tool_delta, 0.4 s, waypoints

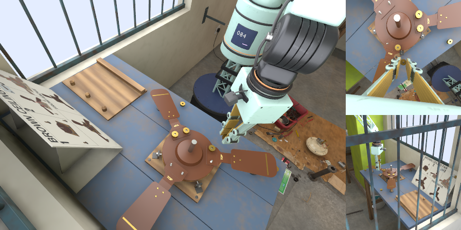R 244 495 292, 1 100 2, -10 -1 100, 21. Camera 610, 10 81 58, 99 -12 0

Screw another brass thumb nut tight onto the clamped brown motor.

R552440488502502489479
